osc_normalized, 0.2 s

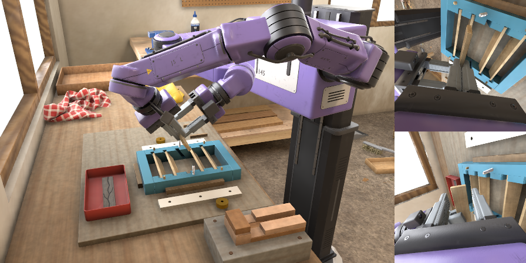R 459 11 929, 80 -18 -57, -56 11 -82, 46. L 483 55 932, -60 -14 -78, 80 -18 -58, 6. Base. Camera 813 788 1309, -42 -80 -42, -88 47 -1

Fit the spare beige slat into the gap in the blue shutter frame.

[-0.015, -0.012, 0.009, 0.000, 0.000, 0.000, 0.02, 0.000, 0.000, 0.000, 0.000, 0.000, 0.000, 1.00, 0.000, 0.000, 0.000]
